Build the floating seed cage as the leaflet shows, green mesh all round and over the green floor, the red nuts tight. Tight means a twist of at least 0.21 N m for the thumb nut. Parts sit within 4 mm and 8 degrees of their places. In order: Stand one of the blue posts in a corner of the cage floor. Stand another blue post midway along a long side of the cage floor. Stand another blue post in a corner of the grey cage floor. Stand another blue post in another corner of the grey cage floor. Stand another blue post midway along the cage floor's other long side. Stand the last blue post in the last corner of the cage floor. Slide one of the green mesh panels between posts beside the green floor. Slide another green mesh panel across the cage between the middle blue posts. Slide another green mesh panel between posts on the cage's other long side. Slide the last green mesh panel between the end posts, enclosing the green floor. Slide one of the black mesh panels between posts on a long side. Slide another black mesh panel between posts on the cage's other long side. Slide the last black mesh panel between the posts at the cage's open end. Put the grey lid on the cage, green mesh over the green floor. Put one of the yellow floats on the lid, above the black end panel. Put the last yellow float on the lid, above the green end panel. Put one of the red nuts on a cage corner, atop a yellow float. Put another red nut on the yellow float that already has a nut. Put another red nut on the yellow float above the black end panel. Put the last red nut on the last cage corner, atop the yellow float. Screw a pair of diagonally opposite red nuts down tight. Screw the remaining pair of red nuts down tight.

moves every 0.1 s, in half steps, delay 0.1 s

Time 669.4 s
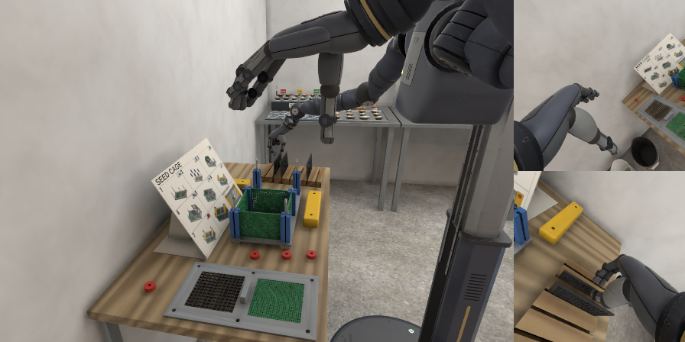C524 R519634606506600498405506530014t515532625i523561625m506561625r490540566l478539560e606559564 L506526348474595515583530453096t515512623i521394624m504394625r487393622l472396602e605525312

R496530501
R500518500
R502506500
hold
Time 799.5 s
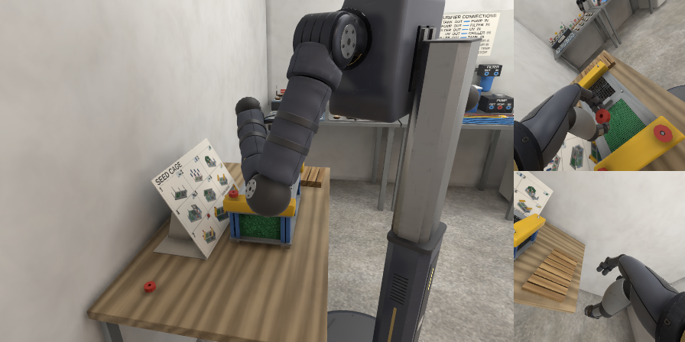C524 R596587599474596512413471540075t514502625i524591626m507592625r491540566l479539559e671558519 L504599491500600499465499406024t516475624i523435625m507436625r490457556l478458551e501579397

L483498607500480500500e503516608
L485500608501480501500
L485500608501480501500
L486502607501480501500e479486587
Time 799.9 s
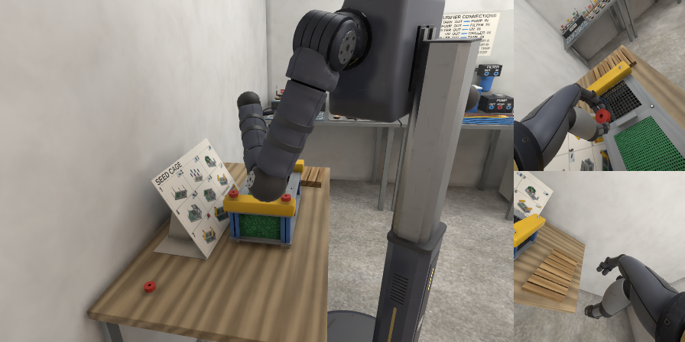C524 R596587599474596512413471540075t514502625i524591626m507592625r491540566l479539559e671558519 L500599515500600499479499402024t516475624i523435625m507436625r490457556l478458551e502583421

L483506607503480500500e455470576
L482514605503480500500e450460573
L482524602501480499500e458458573
L484538596501482501500e487468569
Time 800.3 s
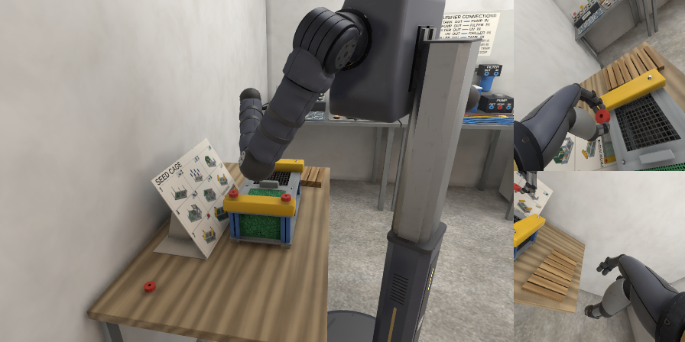C524 R596587599474596512413471540075t514502625i524591626m507592625r491540566l479539559e671558519 L497600539500600499494499400024t516475624i523435625m507436625r490457556l478458551e494577440

L486548583501486501500
L493554555
L496552525
L497532506503498500500
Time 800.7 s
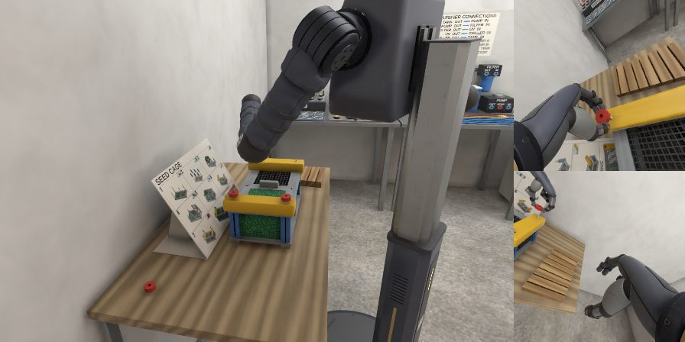C524 R596587599474596512413471540075t514502625i524591626m507592625r491540566l479539559e671558519 L494609557500600498504498400024t516475624i523435625m507436625r490457556l478458551e494572454

L497512497t500490498i500504499m499505498r500499499
Lt499492498i500503499
hold
hold
